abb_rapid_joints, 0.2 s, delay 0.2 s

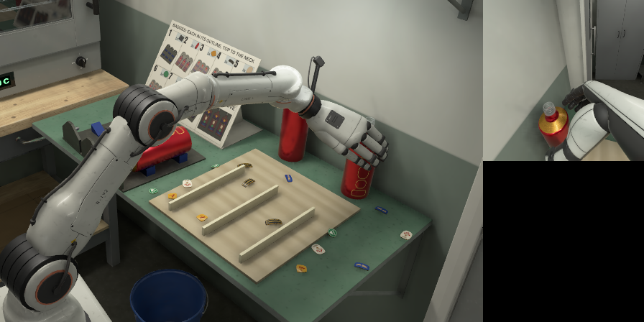R joints -8 40 64 -68 53 118, 937 -2 183, 69 13 -71, 19 -98 0, 115, tips 21 -1 177, 30 135 178, 5 135 178, -18 135 173, -38 131 153. Torso joints 467. Base. Camera -144 -826 949, 53 65 -55, 80 -60 7
MoveAbsJ [-7.9,39.8,63.6,-67.8,52.6,117.9], vmax, fine, tool0;
g_MoveTo 114.8;
Set_thumb [21.5,-1.5,176.7];
Set_index [30.1,134.8,178.3];
Set_middle [5.5,134.6,178.0];
Set_ring [-18.1,135.4,172.6];
Set_little [-37.9,131.1,153.3];
Set_torso [466.6];
Set_base [0.0,0.0,0.0];

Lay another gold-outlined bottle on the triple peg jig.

MoveAbsJ [-8.0,45.7,57.4,-68.0,52.7,118.0], vmax, fine, tool0;
g_MoveTo 99.8;
Set_thumb [21.7,6.4,176.8];
Set_index [30.1,125.7,178.3];
Set_middle [5.5,125.8,178.0];
Set_ring [-18.0,126.5,172.5];
Set_little [-38.9,129.6,153.7];
